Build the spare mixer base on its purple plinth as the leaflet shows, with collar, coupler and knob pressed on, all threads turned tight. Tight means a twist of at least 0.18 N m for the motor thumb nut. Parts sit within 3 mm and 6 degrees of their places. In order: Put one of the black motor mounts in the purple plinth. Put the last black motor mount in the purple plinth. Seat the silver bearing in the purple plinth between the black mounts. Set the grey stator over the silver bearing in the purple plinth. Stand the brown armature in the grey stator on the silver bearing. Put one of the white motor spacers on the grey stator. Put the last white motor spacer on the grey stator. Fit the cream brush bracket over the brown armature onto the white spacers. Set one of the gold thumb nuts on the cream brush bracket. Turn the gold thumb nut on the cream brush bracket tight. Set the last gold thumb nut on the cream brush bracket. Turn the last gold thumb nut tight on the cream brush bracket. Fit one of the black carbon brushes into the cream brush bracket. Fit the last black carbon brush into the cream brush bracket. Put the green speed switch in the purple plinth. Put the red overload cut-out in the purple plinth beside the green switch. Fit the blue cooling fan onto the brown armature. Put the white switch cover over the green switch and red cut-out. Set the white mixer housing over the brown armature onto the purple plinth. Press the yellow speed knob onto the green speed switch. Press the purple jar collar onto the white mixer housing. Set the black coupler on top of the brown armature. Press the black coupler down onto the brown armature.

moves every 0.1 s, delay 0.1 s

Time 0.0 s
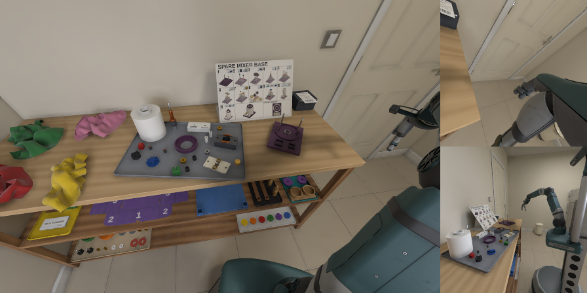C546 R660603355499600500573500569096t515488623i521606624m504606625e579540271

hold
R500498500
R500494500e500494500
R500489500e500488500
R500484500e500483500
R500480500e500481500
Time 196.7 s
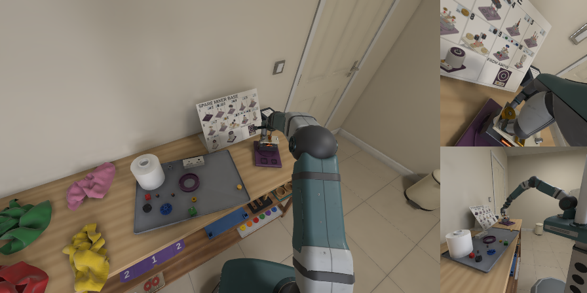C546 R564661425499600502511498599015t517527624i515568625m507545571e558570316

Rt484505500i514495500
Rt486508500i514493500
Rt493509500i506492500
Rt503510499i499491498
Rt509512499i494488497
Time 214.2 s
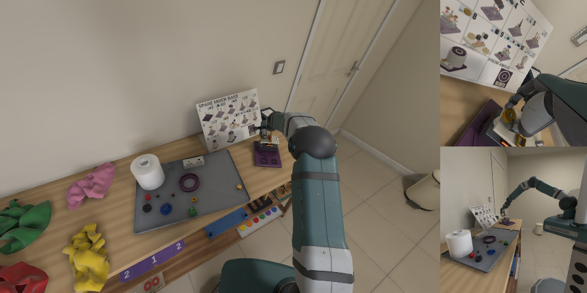C546 R564662425500600502509498600003t502534623i522559625m506545570e558571316

Rt513496501i495503500
Rt513494501i497506500
Rt512495501i498507500
Rt502497500i502503500
Rt493500500i508500500
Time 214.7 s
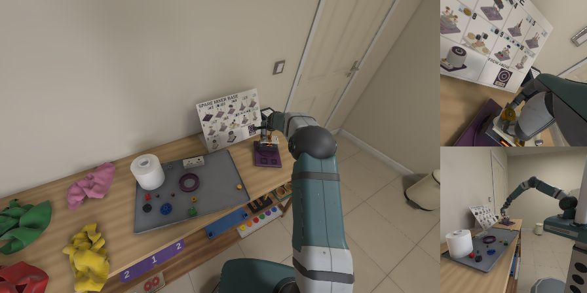C546 R564662425500600502509498600014t513526624i516566625m506545570e557571316

Rt487504500i512496500
Rt487507500i512493500
Rt493508500i506492500
Rt503511500i498489498
Rt511515499i493485496
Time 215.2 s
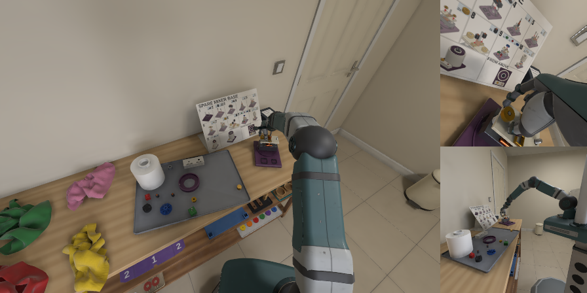C546 R565662425500600502510498600006t499531624i530560626m506545570e558571316

Rt512515497i492484494
Rt514509499i494488496
Rt513509498i494488495
Rt514510497i494487494
Ri494487494
Rt515511496i494487494
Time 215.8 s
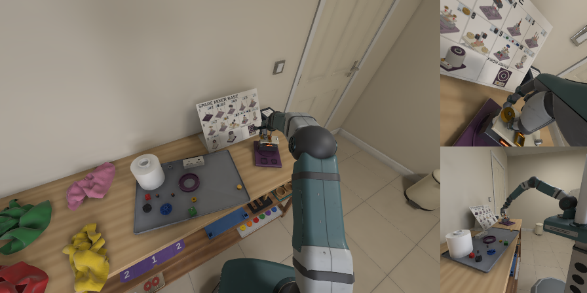C546 R564662425500600502510498600002t503535624i526558626m506545570e558571316

Rt516512496i494487494
Ri494486494
Rt517514496
Ri498485495
Rt513511497i499490496
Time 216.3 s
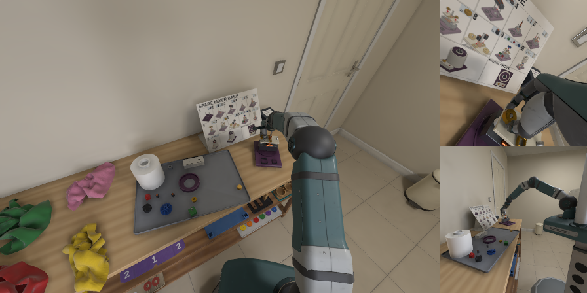C546 R564662425500600502509498600006t502532623i518560625m506545570e558571316

Rt512500500i498500499
Rt512493501i498506500
hold
hold
hold
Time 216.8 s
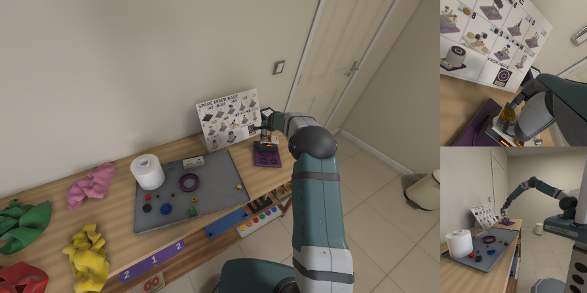C546 R564662425500600502510498600015t514526624i515567626m506545570e558571316

hold
hold
Rm500500502
Rt501500501i500501500m500499504
hold
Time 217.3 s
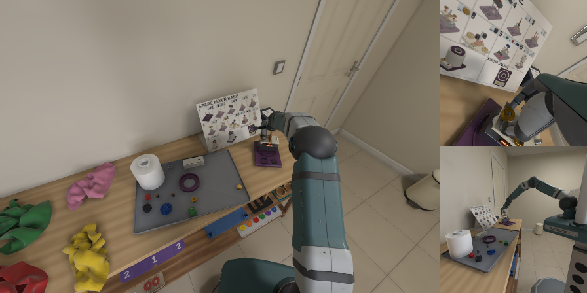C546 R565662425500600502510498600016t515525624i515567626m506544571e558571316

R499494499t501496501i500506500
R496483496t500496500i500505500
R488478489500498500500
R475484478500496500500
R466494470499495500500t500499500
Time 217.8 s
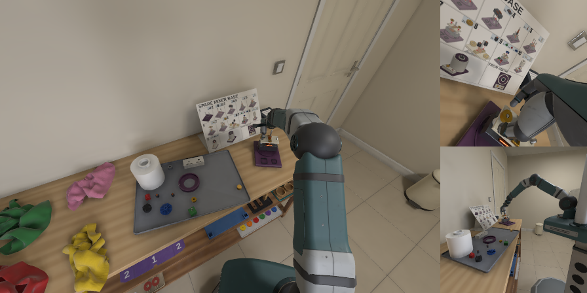C546 R562656423500600502509498600022t515521624i515573626m506544574e556566313

R463502467499494500500
R462508466500494500500
R461510466500493500500
R461509466499493500500
R461509466499493500500
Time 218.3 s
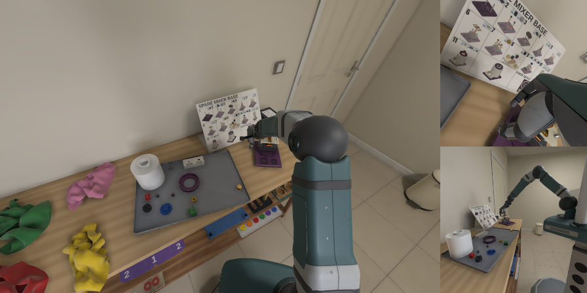C546 R543657406500600502497498600023t515520624i515573626m506544574e549555303

R461510466499493500500
R461510466499492500500
R461509467500492500500
R461509466500492500500
R460509466500491500500
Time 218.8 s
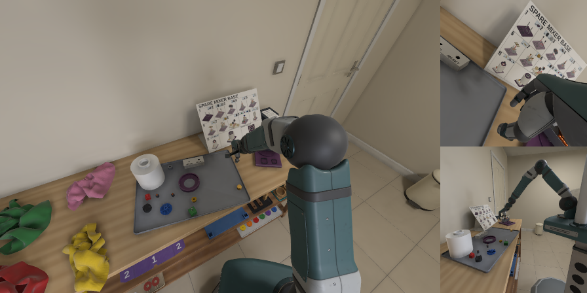C546 R521663386500600502481498598023t515520624i515573626m506544574e542549296

R460509466499491500500
R460509466499491500500
R460509466500491501500
R460509466500490501500
R460509466500489500500
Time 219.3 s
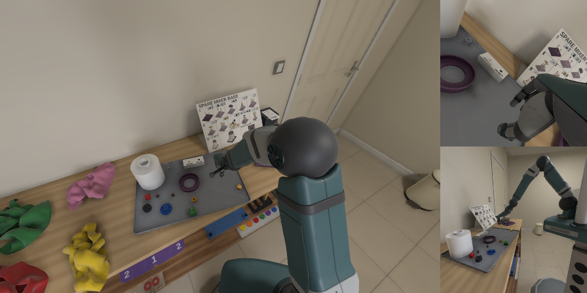C546 R500668367499600502465498593023t515520624i515573626m506544574e534546290

R461509466499489500500
R461510465499490500500
R462510467500490501500
R466510470500491500500
R472510476500492500500
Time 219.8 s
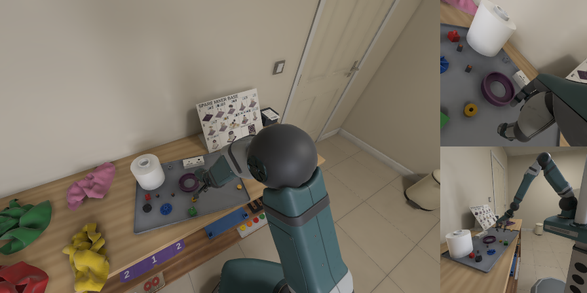C546 R480673350499600502447498585023t515520624i515573626m506544574e525547287

R481512483500495500500
R489510489499497500500
R495505495
hold
hold
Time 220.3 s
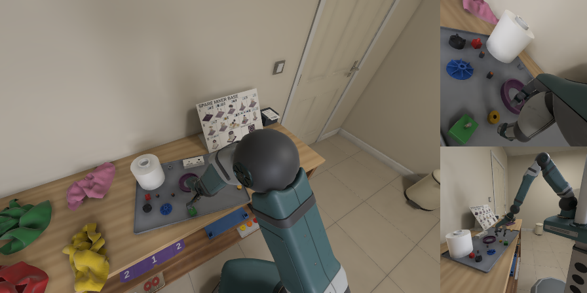C546 R473677344500600501441499581023t515520624i515573626m506544574e520549286

hold
R497507499
R496514499501499501500
R496517499
R497517499
R498516499
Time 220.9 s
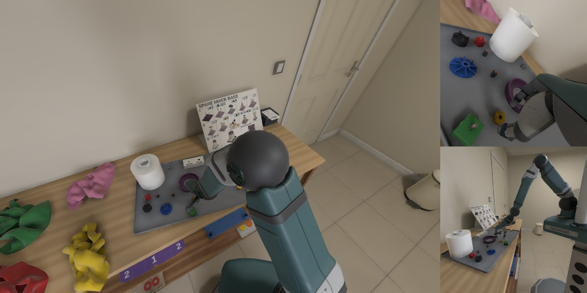C546 R472682343499600502440498580023t515520624i515573626m506544574e517552289

R499514500
R500509500
hold
R500500499
hold
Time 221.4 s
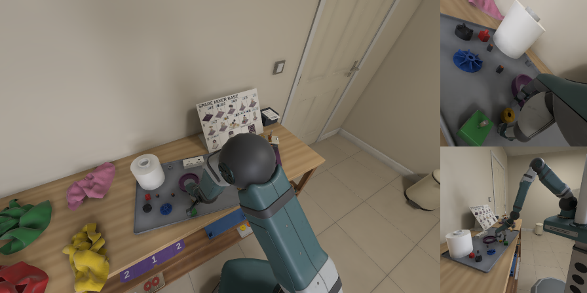C546 R471688343498600502440498580023t515520624i515573626m506544574e514556292

Rt500505500i500494500
hold
Rt500505500i500494500
Rt500505500i500494500
Rt500504500i500494500
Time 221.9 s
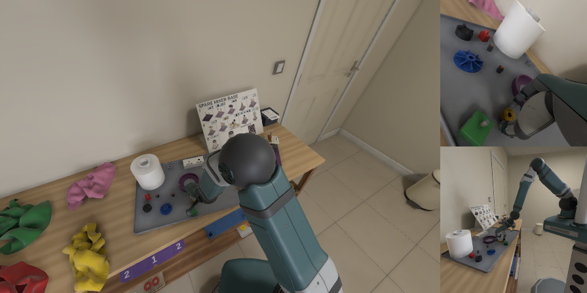C546 R471688343498600502440498580015t515526624i516567626m506544574e514556292

Rt500505500i500493500
Rt500501500i500497499
Rt500505499i501494498m500500499
Rt500510497i501490496m500500497
Rt501512497
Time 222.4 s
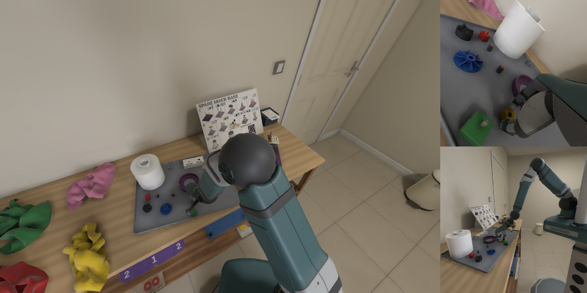C546 R471688343498600502440498580011t515527625i516562626m506544573e514556292

Rt501512497i502489497m500500497
Rm500500497
Rm500500497
Rm500500497
hold
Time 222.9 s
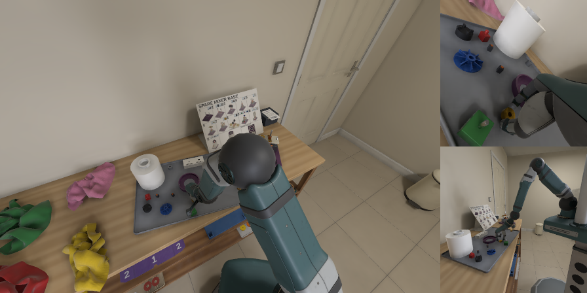C546 R471688343498600502440498580010t515528624i516562626m507544568e514556292

R502498501m500500497
R508491506500502500500
R516484512500505500500m500500497
R527481519500508500500
R536482525500510500500
R540482529500511500500m500501499
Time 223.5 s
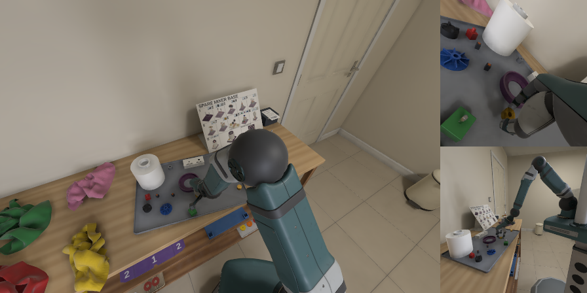C546 R478683348498600502446498584010t515528624i516562626m507544564e519552291

R542482530500511500500
R542483530500511500500
R542483530500511500500
R543483529500511500500
R543483529500511500500
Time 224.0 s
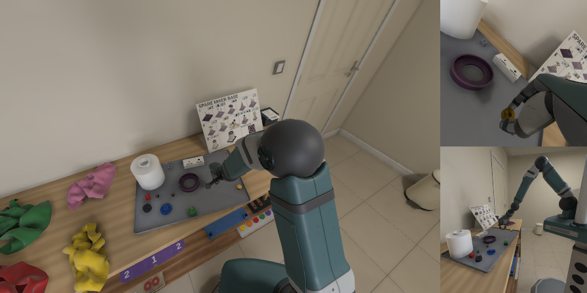C546 R497674362498600502462498593010t515528624i516562626m507545563e532548292

R543483530500511500500
R543484530500510500500
R543483529500510500500
R542483529500510500500
R542483529500509500500
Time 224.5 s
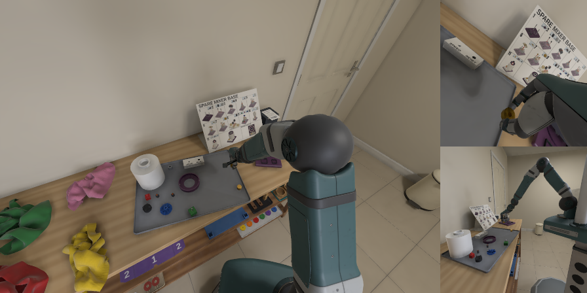C546 R521664379498600501484498599010t515528624i516562626m507545563e541546292

R543483529500509500500
R543483529501509500500
R542483529501508500500
R542484528500508500500
R542483528500508500500
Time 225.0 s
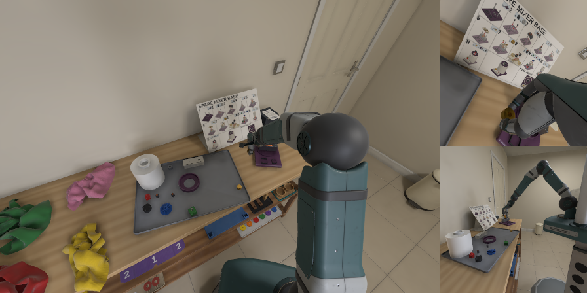C546 R543655394498600502501498600010t515528624i516562626m507545563e549548296

R542483528500508500500
R542483529501507500500
R542484529501507500500
R542484528500507500500
R542486528500507500500
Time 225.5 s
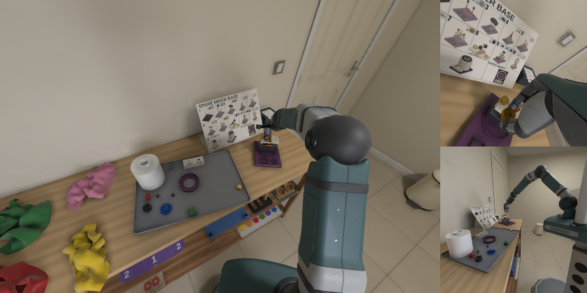C546 R565646410497600502515498599010t515528624i516562626m507545563e557554302

R541491528501506500500
R534507523501505500500
R525521516501503500500
R513526509
R506523503
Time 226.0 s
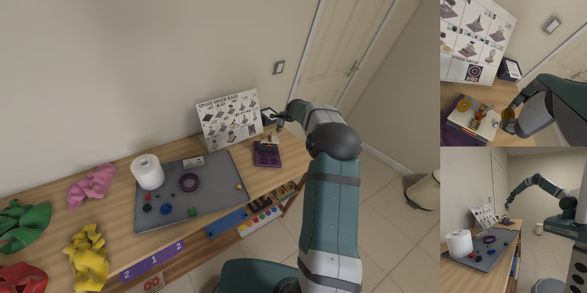C546 R584647423497600502525499597010t515528624i516562626m507545563e565565311

R502513500501500500500
hold
hold
R500500499500500500500
hold
R500502500
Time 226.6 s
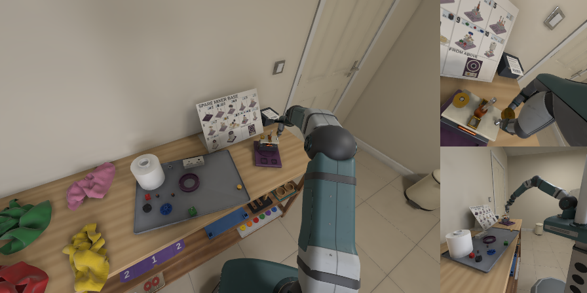C546 R585653424497600503525498597010t515528624i516562626m507545563e566568313

R500504499499499499500
R500506499499498499500
R500506499
R500505499
R500504500t502512497i501490497
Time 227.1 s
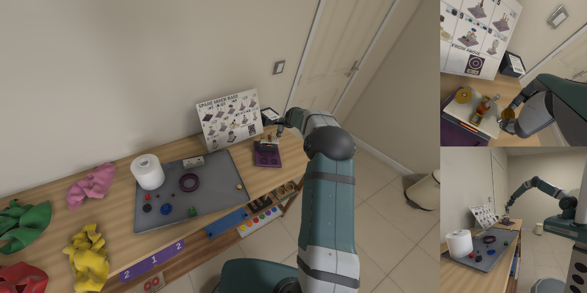C546 R585656423498600502524498597010t515528624i516562626m507545563e566569314

R501504500
R501505500
R500505500
R500505500500499500500
R500505500
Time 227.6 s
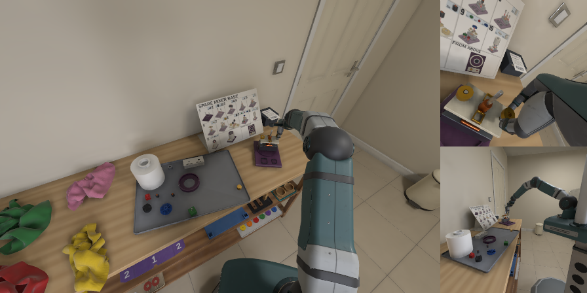C546 R585658423499600502524498597010t516528624i515562626m507545563e566570314

R500505499500500500500
R500505499
R500504500
R500503500
hold
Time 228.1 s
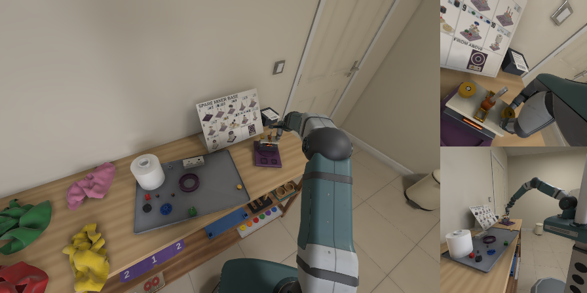C546 R585661423499600502523498597010t517529624i515563626m507545563e566571315

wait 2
Rt500502499i500498499m500500502
Rt500495500i500505500
Rt498496500i503504500m500500503
Rt492498500i508502500
Rt487503500i513497500m500500502
Rt486506500i512494500m500500502
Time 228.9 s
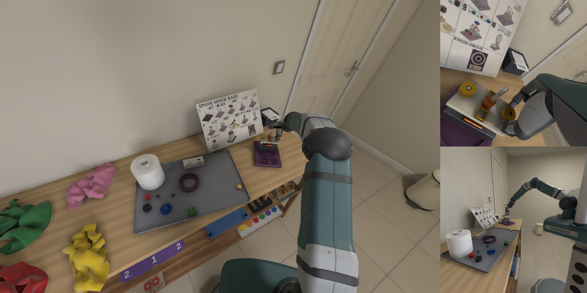C546 R585661423499600502523499597015t515526624i517567626m507545566e566571315

Rt492507500i507493500
Rt501509500i500491499
Rt507512499i494488497m500500501
Rt509512499i493488497
Rt510507499i495492497
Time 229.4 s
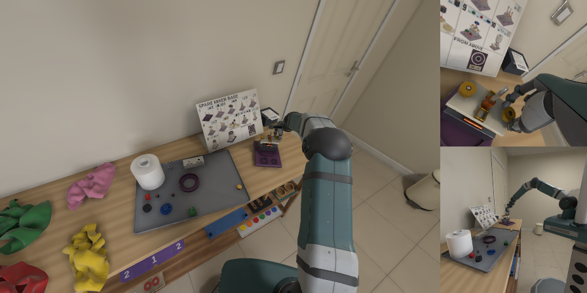C546 R585661423499600502523498597002t503535625i529558625m507545568e566571315

Ri495492497m500500501
Rt511507498i495492496
Rt511508497i494492496
Rt512509497i494491496
Rt512510497i494490497
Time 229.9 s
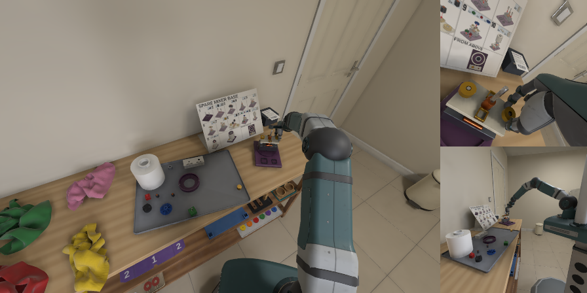C546 R585661423499600502523498597005t507532625i525560626m507545569e566571315

Rt511511497i495489497
Rt509512496
Rt507513496i499488496
Rt503499499i498502499
Rt503496500i499504500
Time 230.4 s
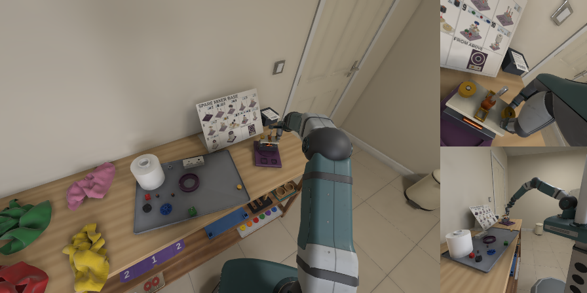C546 R585661423499600502523498597010t516529625i516563626m507545569e566571315

Rt500496500i499504500
Rt494498500i505502500
Rt487501500i511499500
Rt485505500i514495500
Rt489507500i510493500
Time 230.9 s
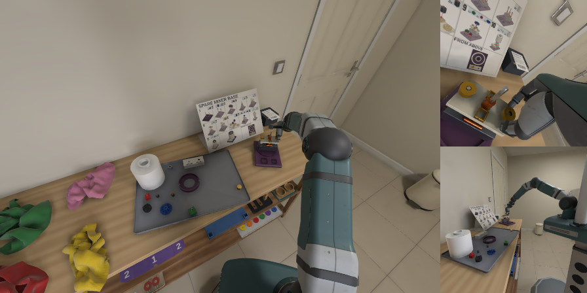C546 R585661423499600502523498597015t511526625i521567626m507545569e566571315

Rt497509500i503492499
Rt505511499i496489498
Rt509512498i494488496
Rt510508499i495491497
Rt510507499
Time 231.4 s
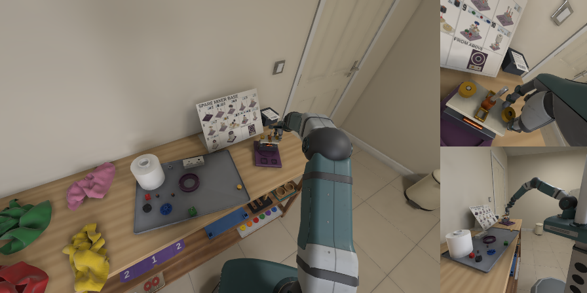C546 R585661423499600502523498597002t503534625i529558626m507545569e566571315

Ri495492497
Rt511508498i494492497
Rt512508497i493491496
Rt512509497i493491496
Rt512511496i494490496
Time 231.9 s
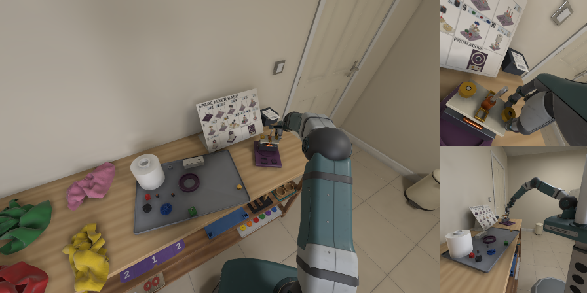C546 R585661423499600502523498597007t507531625i524561626m507545569e566571315

Rt511512496
hold
Rt504500500i498500500
Rt503497500i498503500
Rt502496500i499504500
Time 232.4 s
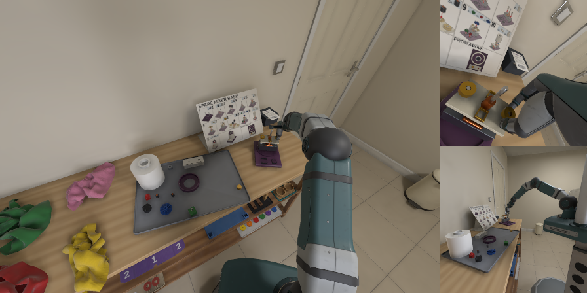C546 R585661423499600502523498597011t516528625i516564626m507545569e566571315

Rt497497500i502503500
Rt490500500i509500500
Rt485504500i514496500
Rt486507500i513493500
Rt493508499i506493499
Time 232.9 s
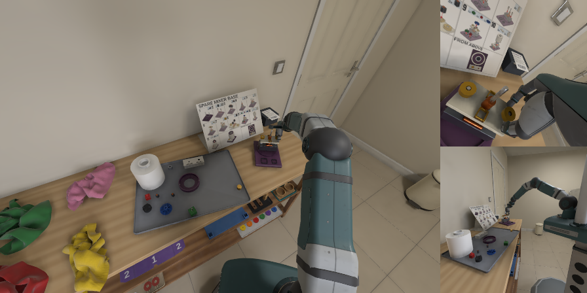C546 R585661423499600502523498597014t508526625i524566626m507545569e566571315

Rt502510499i498490498
Rt508512499i494488497
Rt510508499i494490497
Rt510508499
Ri495491497
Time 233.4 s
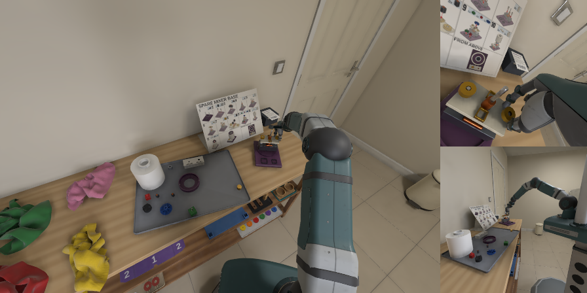C546 R585661423499600502523498597002t503534625i529558626m507545569e566571315

Rt510508498i494491496
Rt511508497i493491496
Rt512509497i493491496
Rt512510497i494490496
Rt511512496i495489496
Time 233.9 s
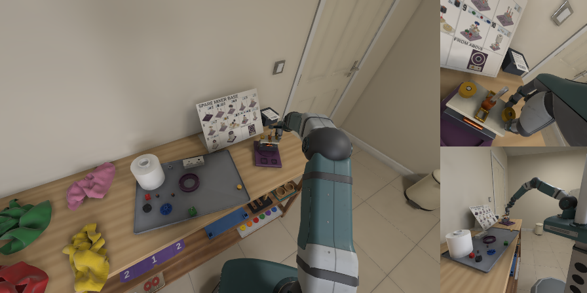C546 R585661423499600502523498597008t508531624i522562626m507545569e566571315

Rt510513496
Rt506501500i498499500
Rt504498500i500502500
Rt502496500i500504500
Rt499497499
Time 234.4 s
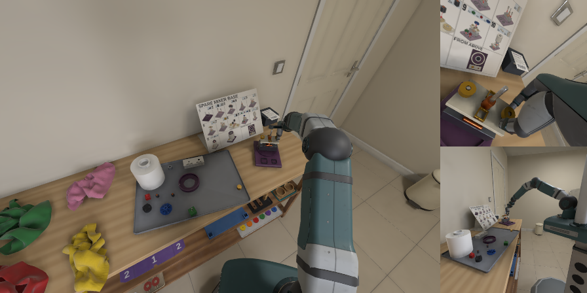C546 R585661423499600502523498597012t517528625i515565626m507545569e566571315

Rt493499500i506501500
Rt486503500i512497500
Rt485506500i514494500
Rt490507500i509493500
Rt499509500i502492499
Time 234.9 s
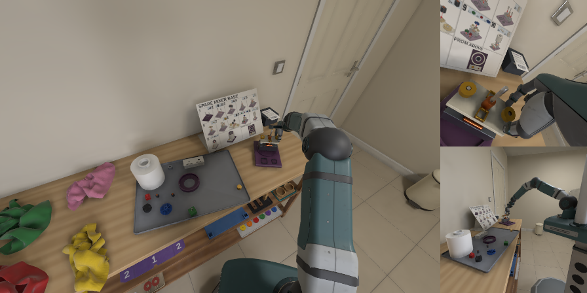C546 R585661423499600502523498597014t507527625i524566626m507545569e566571315

Rt506511499i495489497
Rt509512498i494488496
Rt510508499i495491497
Rt510507499i495492497
Rt510507498i494492497
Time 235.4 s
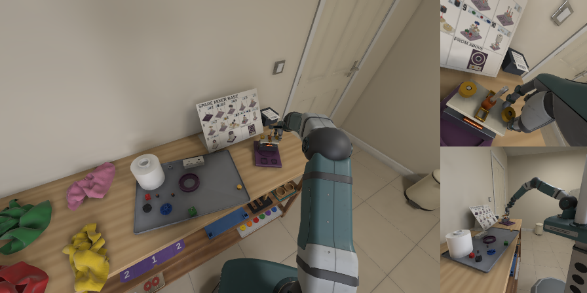C546 R585661423499600502523498597002t503535624i528558625m507545569e566571315

Rt511508498i494492497
Rt512509497i494491496
Rt511510497i494491496
Rt511511496i495490496
Rt509512496i496489496
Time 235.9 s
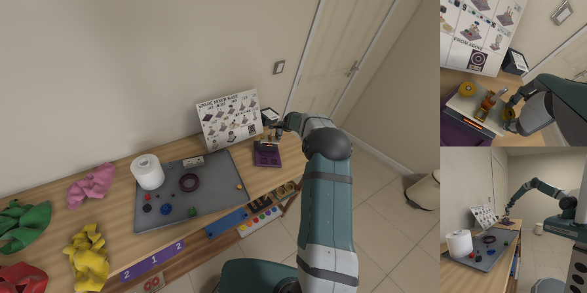C546 R585661423499600502523498597008t510531625i522562626m507545569e566571315

Ri498488497
Rt503499500i498501500
Rt502496500i499504500
R500500500t501496500i500504500
Rt496497500i504503500
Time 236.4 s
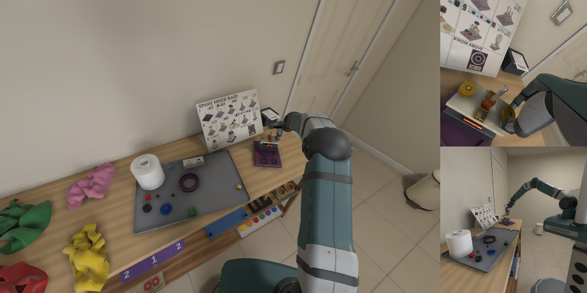C546 R585661423499600502523498597012t517528625i515565626m507545569e566571315

Rt488500500i510500500
Rt485505500i514496500
Rt487507500i512494500
Rt495508499i504492499
Rt503511499i497489498
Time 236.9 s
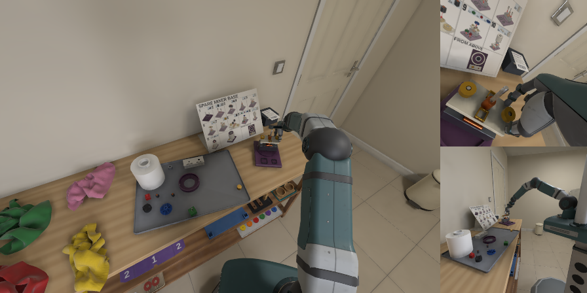C546 R585661423499600502523498597010t503529625i529564626m507545569e566571315

Rt509512498i494487497
Rt510508500i495491498
Rt510507499i495492497
Ri495492497
Rt510508498i494492496
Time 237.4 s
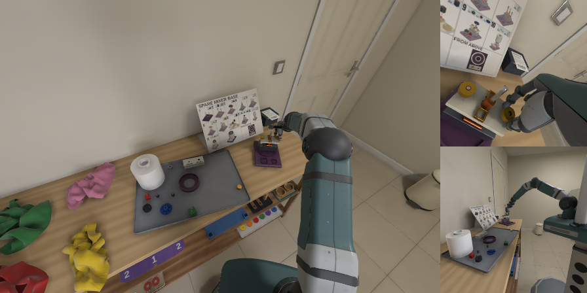C546 R585661423499600502523498597003t504534625i528558626m507545569e566571315

Rt511508497i493492496
Rt512509497i493491496
Rt512510496i494490496
Rt511512496
Ri498488497
